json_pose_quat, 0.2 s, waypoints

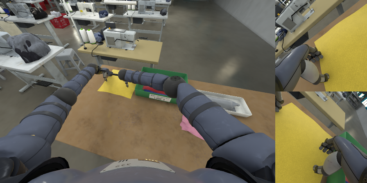R 666 76 45, 3 -1 -100, 98 -21 3, 51, tips 15 14 124, 21 80 125, 4 80 125, -13 81 122, -27 82 109. L 761 280 18, 3 -1 -100, -98 21 -3, 51, tips 15 -14 124, 21 -80 126, 4 -81 125, -13 -81 122, -27 -82 109. Base. Head 0 52. Camera 125 0 621, 61 0 -79, 0 -100 0
{"right": {"position": [0.666, 0.076, 0.045], "rotation": [0.013, 0.777, 0.629, 0.010], "gripper": 0.051, "thumb": [0.015, 0.014, 0.124], "index": [0.021, 0.080, 0.125], "middle": [0.004, 0.080, 0.125], "ring": [-0.013, 0.081, 0.122], "little": [-0.027, 0.082, 0.109]}, "left": {"position": [0.761, 0.280, 0.018], "rotation": [0.009, -0.628, 0.778, -0.014], "gripper": 0.051, "thumb": [0.015, -0.014, 0.124], "index": [0.021, -0.080, 0.126], "middle": [0.004, -0.081, 0.125], "ring": [-0.013, -0.081, 0.122], "little": [-0.027, -0.082, 0.109]}, "base": [0.000, 0.000, 0.000], "head": [-0.002, 0.909]}

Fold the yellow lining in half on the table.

{"right": {"position": [0.666, 0.076, 0.041], "rotation": [0.014, 0.777, 0.629, 0.012], "gripper": 0.052, "ring": [-0.013, 0.080, 0.122]}, "left": {"position": [0.761, 0.280, 0.012], "rotation": [0.009, -0.628, 0.778, -0.013]}}
